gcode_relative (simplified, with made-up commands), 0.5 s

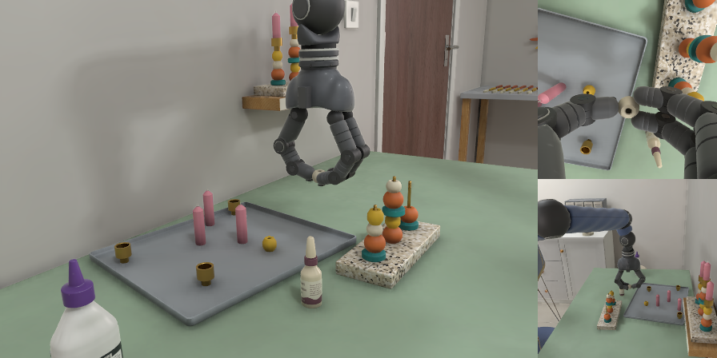R 692 -307 131, 0 0 -100, -98 20 0, 14, tips 0 -21 158, 15 16 160, -15 15 160. Base. Camera 461 391 343, 40 -87 -27, -91 -41 -4

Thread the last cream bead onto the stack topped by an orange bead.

G91 G1 X-86.2 Y-79.3 Z17.8 A0.0 B0.0 C0.0 S0.0
